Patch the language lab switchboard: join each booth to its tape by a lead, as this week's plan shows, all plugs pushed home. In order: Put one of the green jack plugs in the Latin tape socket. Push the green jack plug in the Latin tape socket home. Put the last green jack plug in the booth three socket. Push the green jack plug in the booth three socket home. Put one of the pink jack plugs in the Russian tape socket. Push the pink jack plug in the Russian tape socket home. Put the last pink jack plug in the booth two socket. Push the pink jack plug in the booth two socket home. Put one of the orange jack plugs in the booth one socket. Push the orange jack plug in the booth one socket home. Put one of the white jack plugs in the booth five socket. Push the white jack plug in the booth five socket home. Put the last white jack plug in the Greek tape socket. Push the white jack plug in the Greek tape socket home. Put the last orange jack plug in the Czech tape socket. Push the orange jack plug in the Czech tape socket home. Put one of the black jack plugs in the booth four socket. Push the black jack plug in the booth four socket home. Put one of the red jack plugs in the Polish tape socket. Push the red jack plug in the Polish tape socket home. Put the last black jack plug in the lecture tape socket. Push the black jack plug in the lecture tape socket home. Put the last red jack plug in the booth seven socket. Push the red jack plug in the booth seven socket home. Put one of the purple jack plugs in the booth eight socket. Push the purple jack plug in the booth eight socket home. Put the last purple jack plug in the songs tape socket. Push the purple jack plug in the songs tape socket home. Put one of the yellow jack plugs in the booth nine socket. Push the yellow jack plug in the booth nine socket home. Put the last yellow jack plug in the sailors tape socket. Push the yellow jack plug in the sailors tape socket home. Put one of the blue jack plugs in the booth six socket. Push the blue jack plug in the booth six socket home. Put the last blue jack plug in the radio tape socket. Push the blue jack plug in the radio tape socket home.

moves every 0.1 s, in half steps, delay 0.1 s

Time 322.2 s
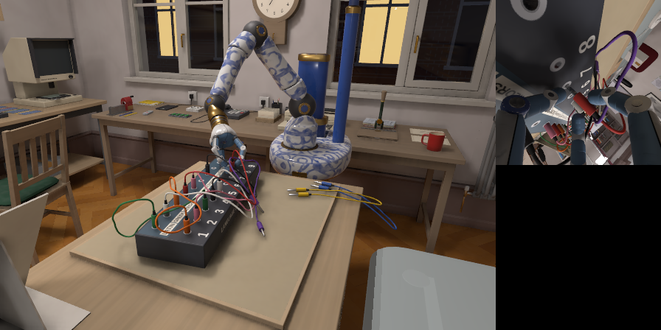C521 R491593487525558423531420449034t500474647i521512644m479512645e509497580

hold
hold
hold
Ri499500500
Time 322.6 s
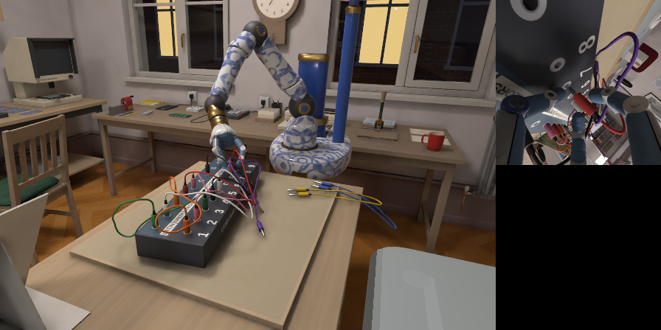C521 R491593487525558423531420449033t500474647i521512646m480512646e509497580

hold
hold
hold
R501486497508502497500
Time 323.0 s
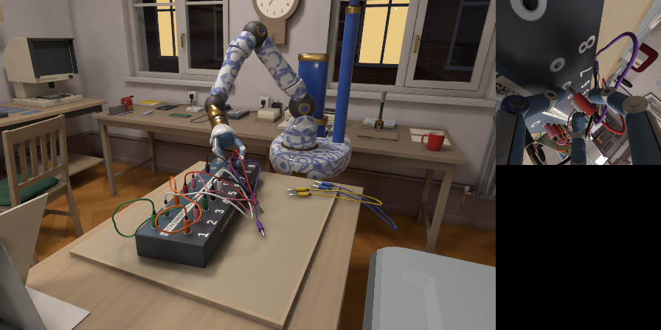C521 R491593487525558423531420449032t500474647i520512646m480512646e509497580

R502472492517506493500
R505466489521506491500
R503468491519506492500
R501480494512504497500
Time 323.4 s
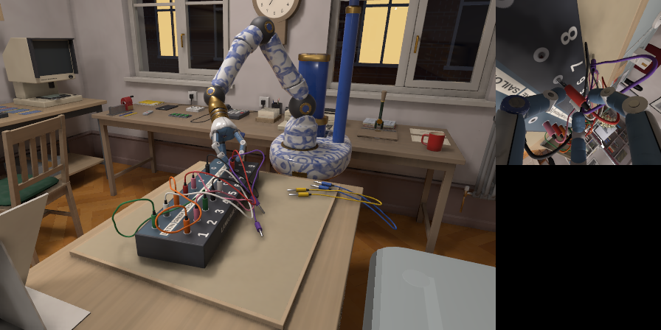C521 R491587486526566429526425439032t500474647i520511646m480511646e515494577

hold
hold
hold
hold
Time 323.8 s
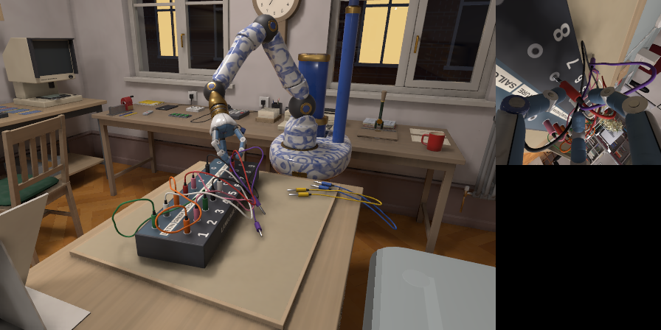C521 R491586485525568431524427436032t500474647i520511646m480511646e519492575

hold
Ri491495500m508495500
Ri490494500m510494500
Ri489494499m511494499
Ri489494497m511494497
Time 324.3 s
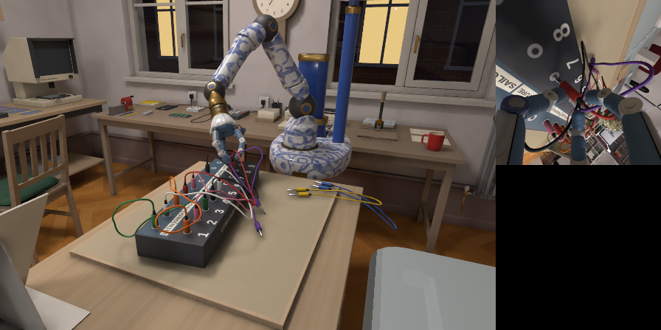C521 R491586485525568431524427436022t500474647i513507647m487508647e518492575

Ri491495497
Ri486493495
Ri485493494
Ri486494494
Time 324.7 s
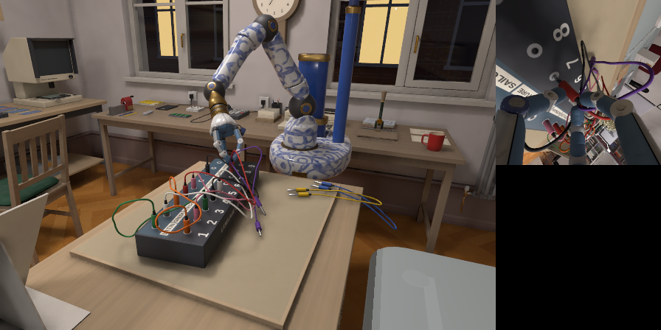C521 R491586485525568431524427436017t500474646i510504647m489505647e519492575

hold
hold
hold
R499506503
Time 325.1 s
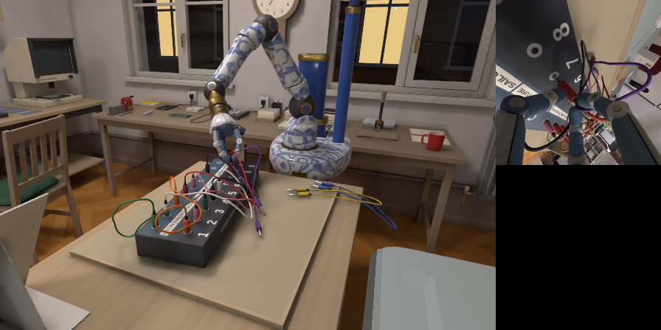C521 R491586485525568431524427436016t500474646i507503647m487503648e519492575

R498512504
R499516503502500499500
R500516500
R501516497
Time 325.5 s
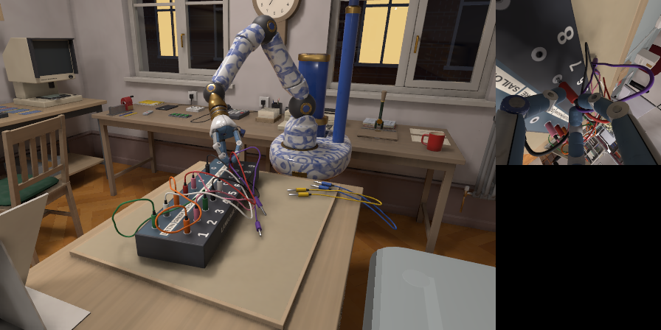C521 R491588486526568431524427436017t500474646i507504647m486504648e517493575

R501516497
R501520497
R501520497
R499520498
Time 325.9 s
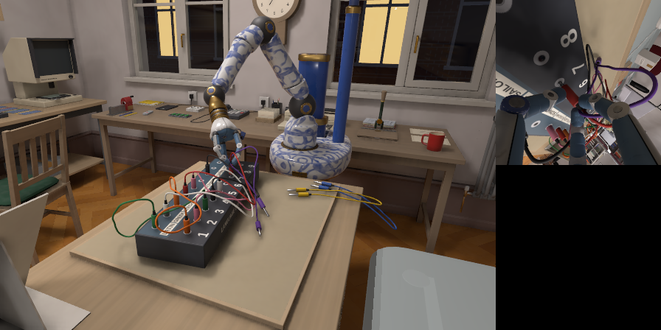C521 R491590486526568431524427436018t500474646i506506647m486507648e516494575

R499524498
R498526497
R498526497m514490493
R499520496m518489490
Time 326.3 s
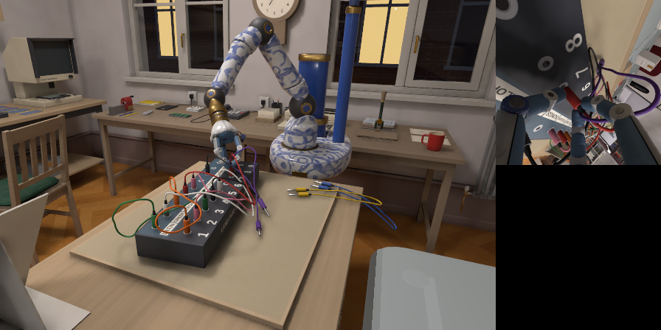C521 R491592486526568431524427437019t500474646i506509647m486507649e514495575

Rm518490489
hold
Rm517491490
R498506501t500505500i506499499m500501497
R497498502t500504500i517505499m491507498
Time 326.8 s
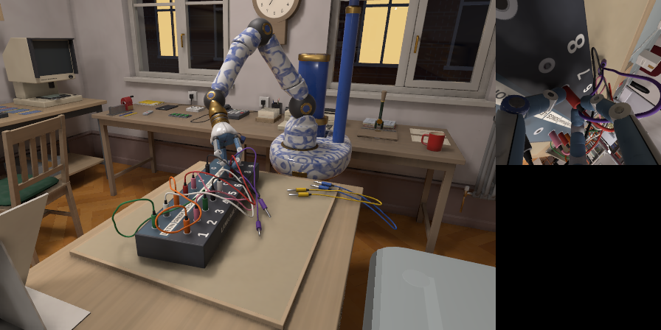C521 R491593485526568431524427436017t500474646i506508647m488506648e514495574

R496488505i519505499m490508498
R499484506i516504500
R499490503i503501501m497502501
R497492507i497500501
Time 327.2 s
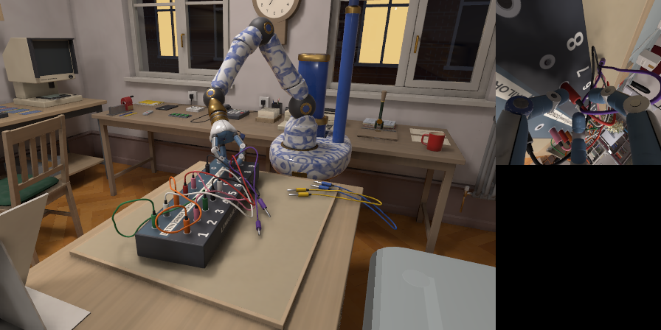C521 R491591486526568432524427436032t500478646i523512646m480512645e515494575

R494488513m501499501
R492476527i497499500
R486466536m501499500
R486460540m501499500
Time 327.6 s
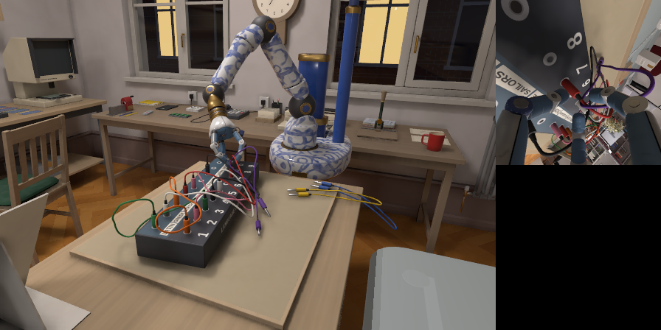C521 R489587491525569432524427436030t500478647i520511646m480512647e519491578

R487462538
R491476523
hold
hold
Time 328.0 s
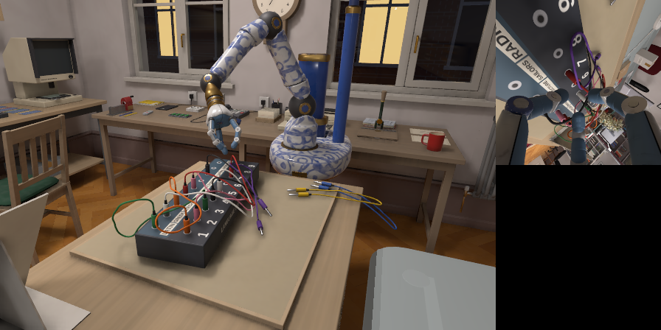C521 R487580497525569432524427436029t500478647i520511646m480511646e523489580

hold
R504486495504510492500t500502500i498499500m502499500
R509470489509524484500t500504498i495497498m505497498
R518454481515538476500t500501500i499500500m501499500
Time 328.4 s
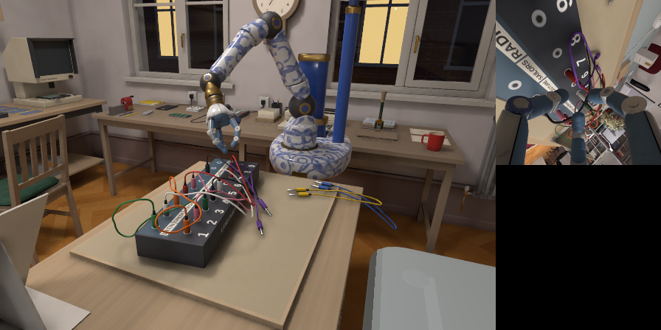C521 R487579496525569432517428433027t500479646i519511646m481511646e526488579

R523446477521552467500t500504499i495497498m505497498
R526452471523560463500t500508497i490494495m510494495
R530466466522564461500t500501500i499499500m501499500
R532484462519568461500t500496501i504503502m496502502
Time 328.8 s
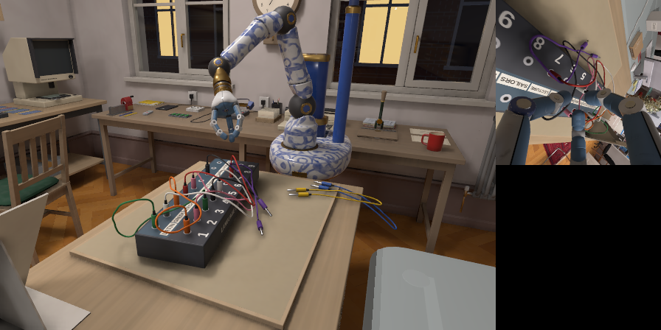C521 R492569491516575435472441425012t500485644i512506643m489507643e539484577

R535496462516570463500t500494503
R535500462514570464500
R535500462513570465500
R534500461511572466500
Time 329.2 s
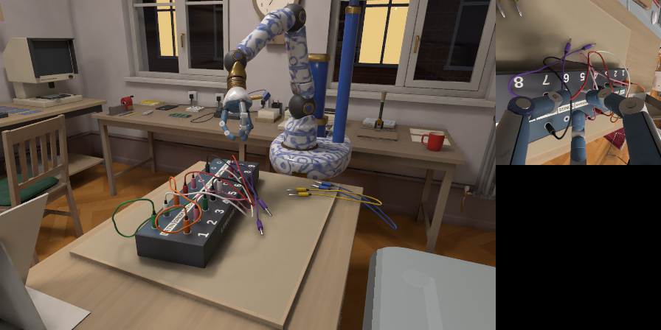C521 R499568484506579439429461442024t500479647i517510646m483509646e544483576

R536502460508574466500
R536502460507574467500
R535504462503572469500
R532514465501568473500
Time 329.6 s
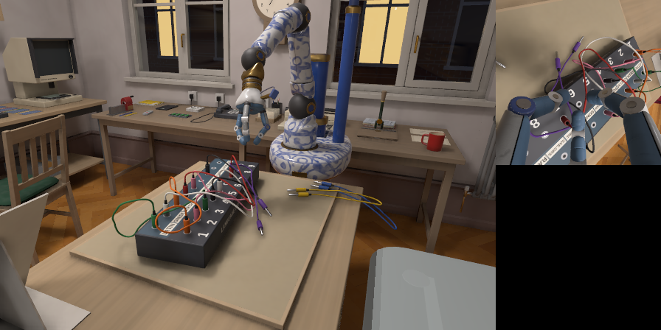C521 R506568475495584446402485487025t500479647i517510646m483510646e547483573

R528528470501562476500
R522550476499548481500
R517572482499536488500
R513584487499530491500
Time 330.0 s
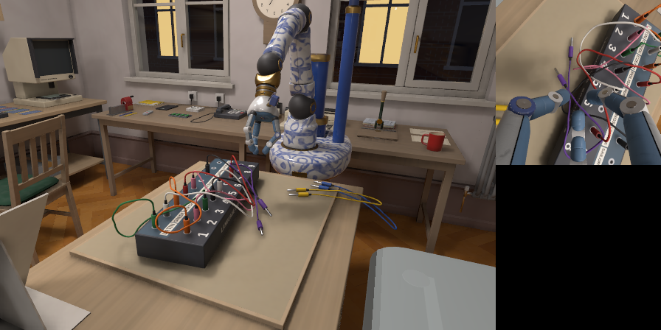C521 R512577468486586451406504533025t500479647i517510646m483510646e546485564

R511586488499526491500
R509580492497522492500
R507572493498518494500
R505552497501512497500
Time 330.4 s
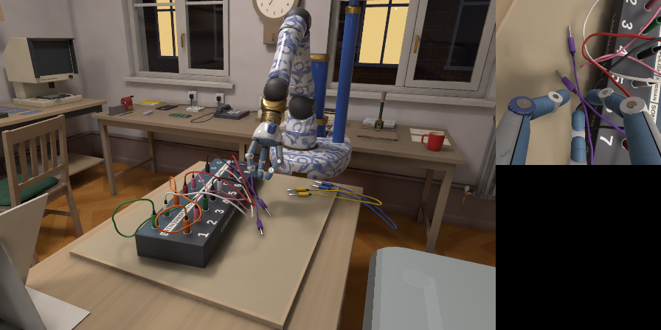C521 R514593466483587453413509549025t500479647i517510646m483510646e545488555

R502532499
hold
R498504501
hold
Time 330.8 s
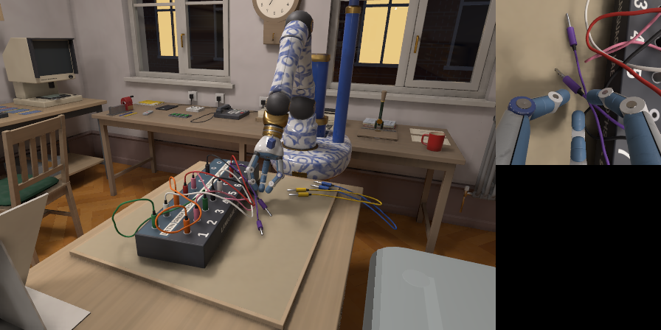C521 R515601465481587454416510553025t500479647i517510646m483510646e546490549

hold
R503504491496500498500
R506512484
R507516481496500498500
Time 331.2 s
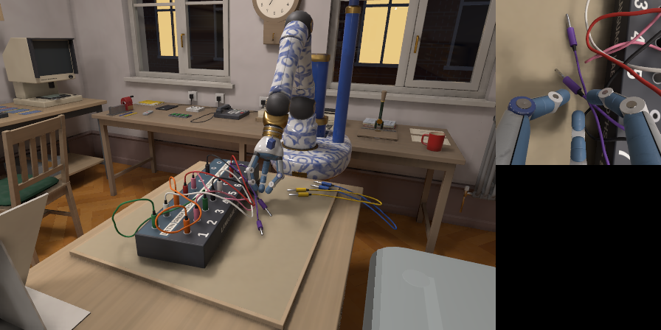C521 R515602464482587453416511553025t500479647i517510646m483510646e545491549

R508516480495498496500
R507514481495498496500
R507516481495500496500
R504516488
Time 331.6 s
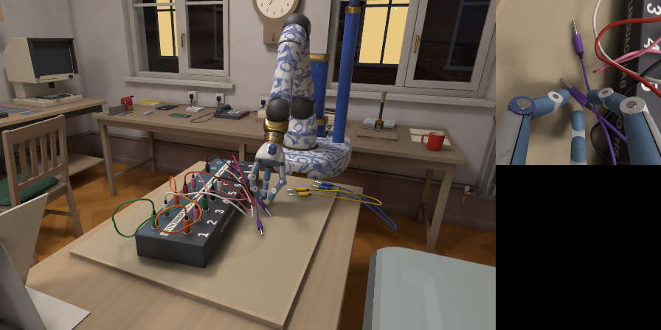C521 R516605460484586451416515552025t500479647i517510646m483510646e543493545

R498516497
R493516500
R492518498
R494514499
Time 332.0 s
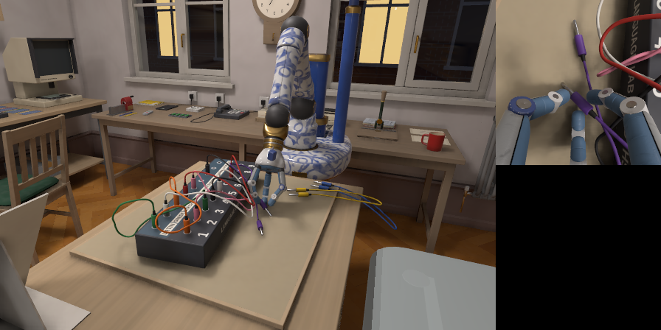C521 R516609458485585449416516552025t500479647i517510646m483510646e541495542

R494508499
R496504501
hold
hold
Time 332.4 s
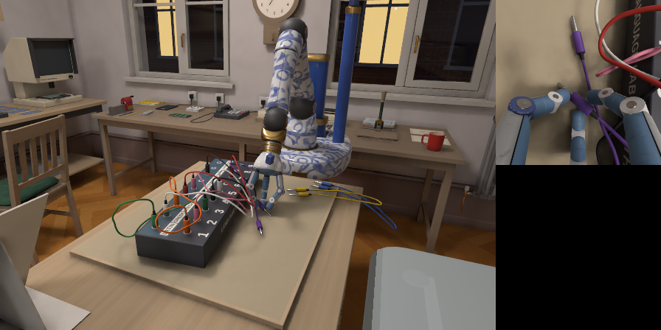C521 R515611458485585449416516552025t500479647i517510646m483510646e540496541

Rm499501501
hold
Rt500501499i491495500m509495500
Ri486491495m508496500
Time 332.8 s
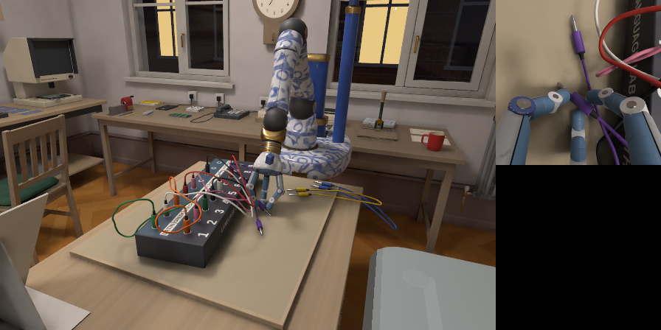C521 R515611458485585449416516552024t500479647i517510646m483509646e540496541

Ri485491494m516491493
Ri483490490m518490489
Ri482491488m518492489
Rt500503499m517494490
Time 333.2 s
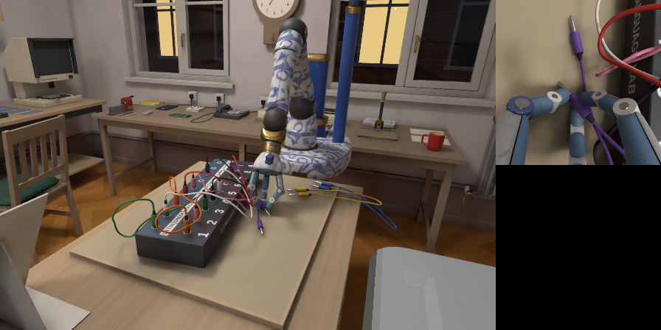C521 R515611458485585449416516552015t500478647i512505645m488504646e540496541

Rm517496491
Rt500505499
hold
hold
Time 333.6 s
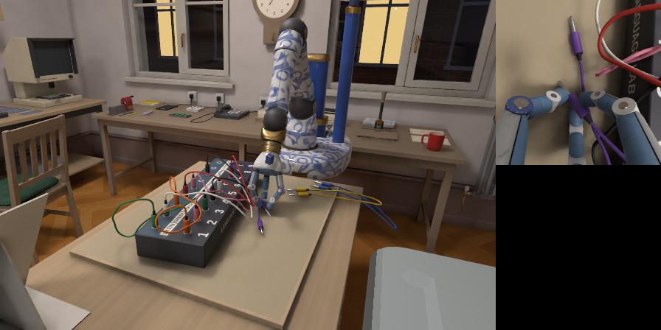C521 R515611458485585449416516552015t500477647i511503644m488503646e540496541

R500492500
R500482500500498500500
R498466501501496502500
R498448504501492504500
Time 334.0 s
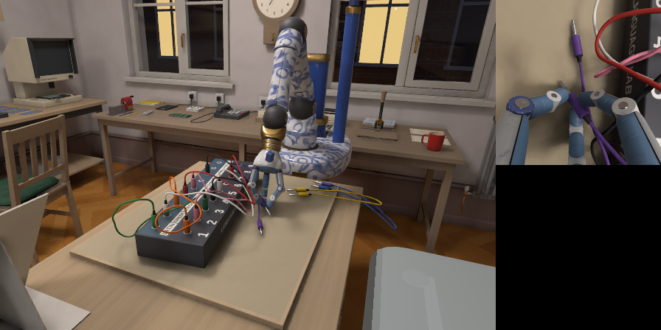C521 R515609458485585449416516551015t500477648i511503644m488503646e540496542

R495432511500482507500
R493426514500476507500
R495450511501484504500e482486545
R499482503
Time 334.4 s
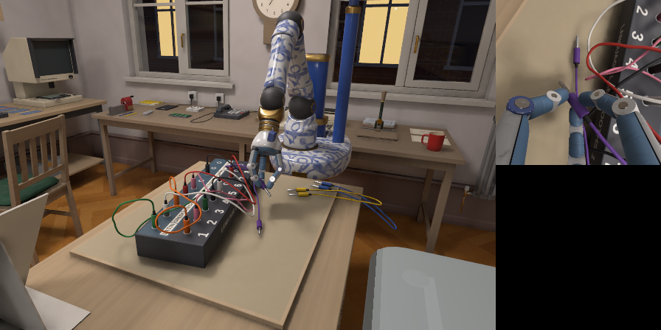C521 R514594461488584447409512540015t500477648i511503644m488503646e538490553

hold
hold
R494462509499486506500
R489422517498472511500
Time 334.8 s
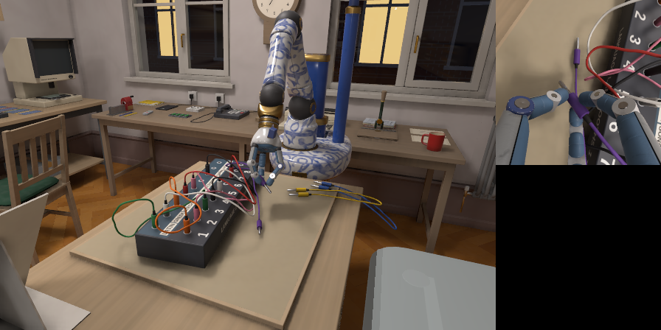C521 R514593461489584448408511538015t500477648i511503644m488503646e537490555

R488406522497466514500
R490412521497462517500
R488424525496454519500
R482438531495446525500
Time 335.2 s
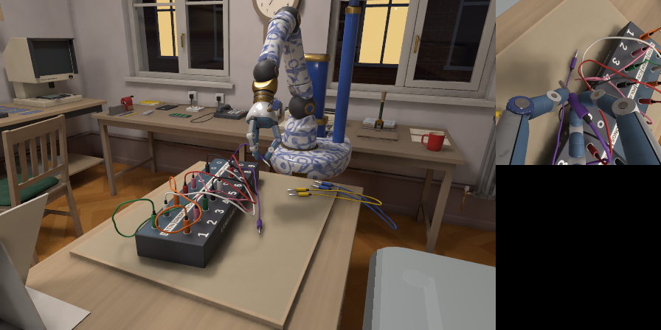C521 R511572466494582442400498507015t500477648i511503644m488503646e538485572

R478456536491436530500e482496555
R479470540489430534500e463504563
R476476543487428538500e448514570
R477478544483428540500e434524578
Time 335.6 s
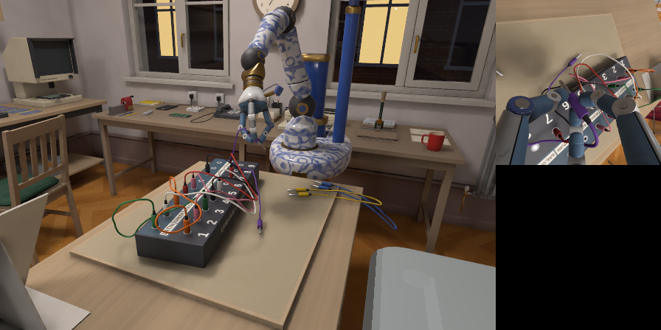C521 R507564474504577436413472460015t500477648i511503644m488503646e532486585

R474480548481430539500e423536587
R471484553479432540500e419548592
R469494559477434544500e419564595
R467500563475434545500e423576597
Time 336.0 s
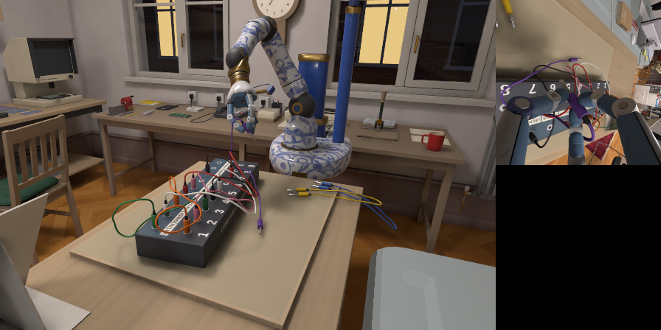C521 R501561486516569429456441432015t500477648i511503644m488503646e516496605

R467504565472438545500
R467512563473442542500
R476528547478454536500
R484546530483466528500
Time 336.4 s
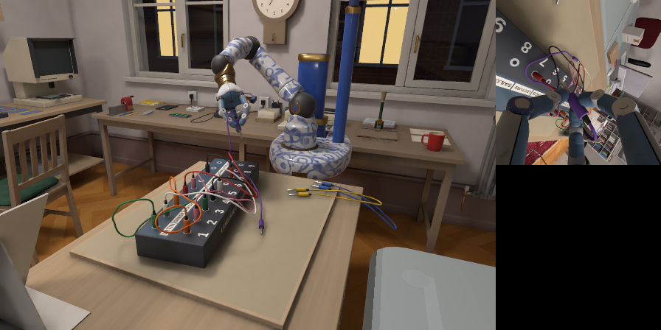C521 R495562498525562425502423437015t500477648i511503644m488503646e505510620

R493564512489480517500
R500576500494490509500
R504576495498494504500
R502566496499496503500
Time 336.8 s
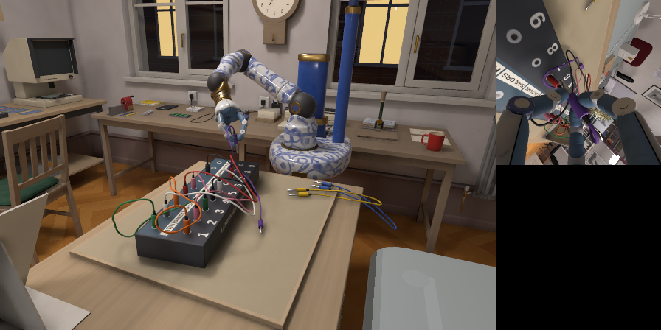C521 R494577500529559424519419445015t500477648i511503644m488503646e497524625

R502544499
R502524499
R500510500501500502500
hold
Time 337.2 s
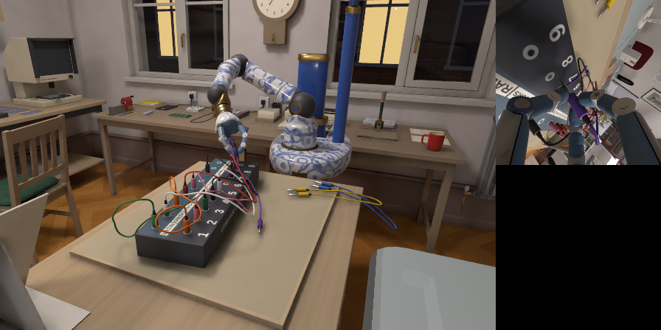C521 R495585499529559425521419445015t500477648i511503644m488503646e493529624

R500500500
hold
hold
R501502497503500505500
R502504496508500512500
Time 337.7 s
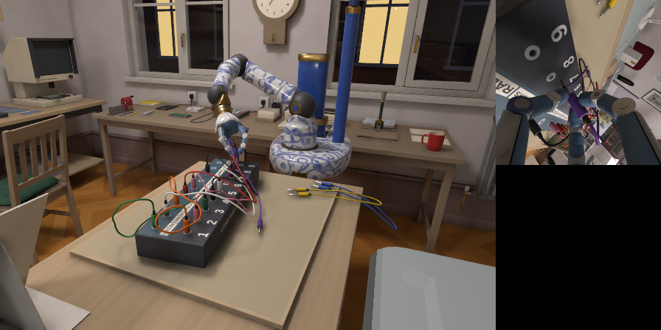C521 R494586499529559425522420445015t500477648i511503644m488503646e493529624

R504506495510500515500
R504506495510500515500
R502506496510500515500
R502508496509500513500
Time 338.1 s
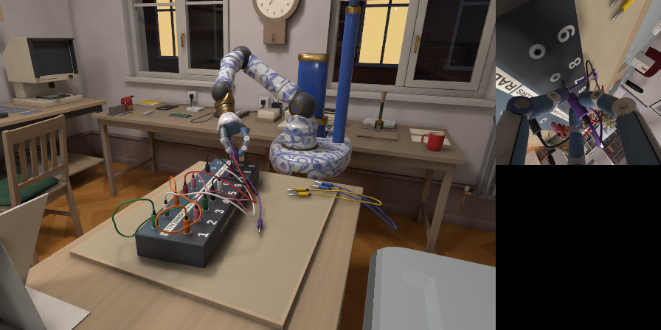C521 R495587498522567429530426439015t500477648i511503644m488503646e496520619

R502508496506500508500
R502508499
R500506500
R500506500
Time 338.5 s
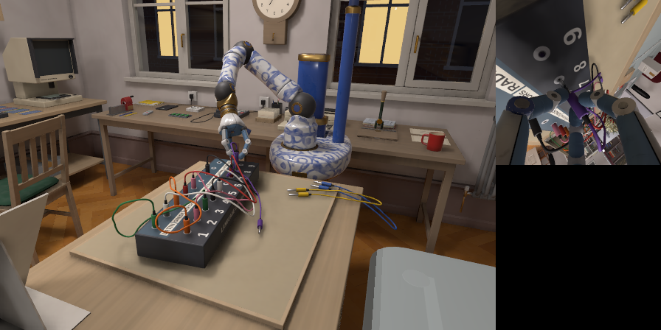C521 R495589498519571432534430437015t500477648i511503644m488503646e498515615

R500506500
R500506500
hold
hold
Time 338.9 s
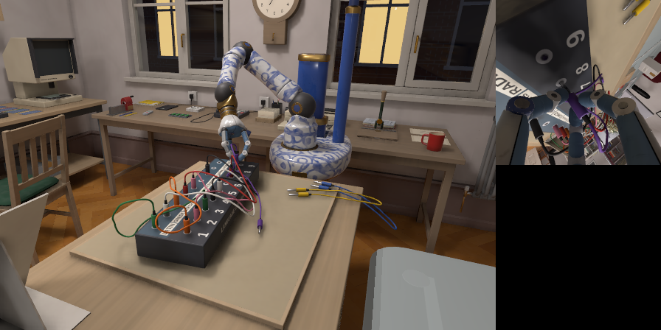C521 R495590498519571432534430437015t500477648i511503644m488503646e498516615

hold
R500504500503500501500
R500508500504500499500
R500512500
R500514500
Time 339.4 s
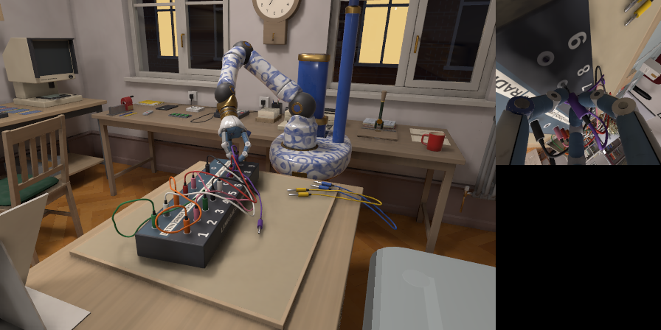C521 R495591498519572433534431436015t500477648i511503644m488503646e497515614

R500514500
R500512500
R501508502
hold
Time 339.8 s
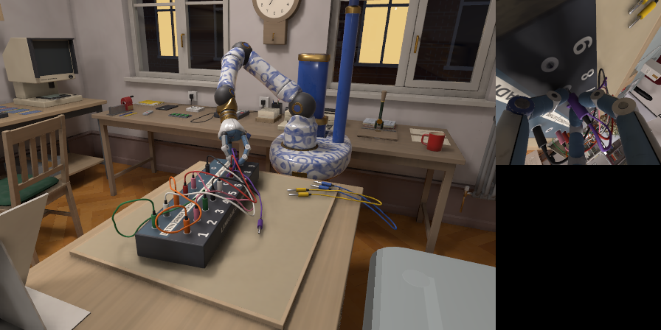C521 R495594498519572433533431436015t500477647i511503644m488503646e496516613

R500504500
hold
Rt500493500i501501498m499502499
Rt500488499i509505499m491505499
Rt500484499
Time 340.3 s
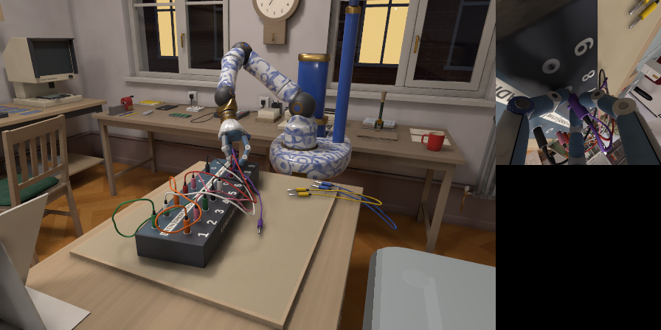C521 R495594498519572433533431436017t500476647i512504643m487504646e496516613

Rt500482500i509505498m491505498
Rt500482502i508504500m494504500
Rt500484505i504502501m498501501
Rt500490507i501501502
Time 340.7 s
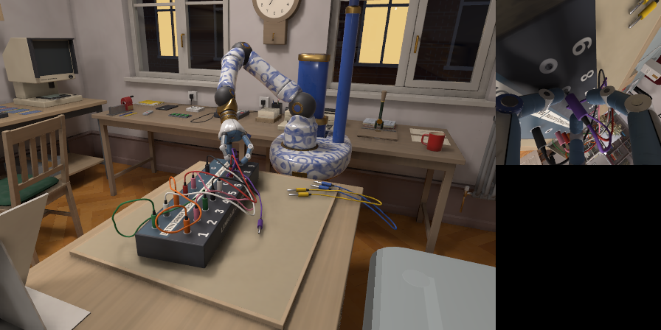C521 R495594498519572433534431436035t500471644i522510642m478510644e496516613

Rt500498506
Rt500501506
Rt500499505
R502506496500500500500t500496504
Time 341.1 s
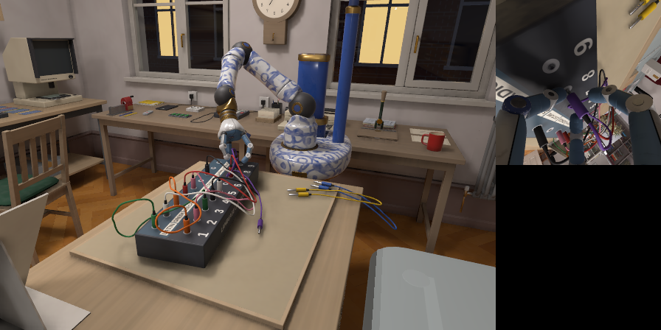C521 R495594499519572433533431435032t500475648i522510644m478509645e497516614

Rt500491501
Rt500486498
R502502496t500489496
R500492500501502494500t500489496
